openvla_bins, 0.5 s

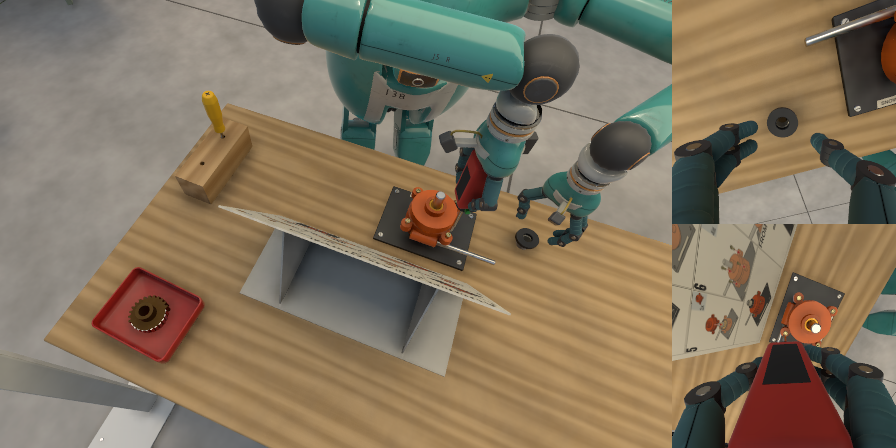R 224 -53 619, -2 50 87, -2 -87 50, 35, tips 0 -25 144, 12 28 146, -12 28 146. L 410 1 754, -2 49 87, -74 -60 32, 57, tips 0 38 146, 12 -36 146, -12 -37 147. Base. Camera 727, 3 -50 -87

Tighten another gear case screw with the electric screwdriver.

129 136 147 128 128 128 42 128 128 128 128 128 128 128 128 128 128 128 128 128 128 128 117 128 128 128 128 128 128 128 128 128 128 128 128
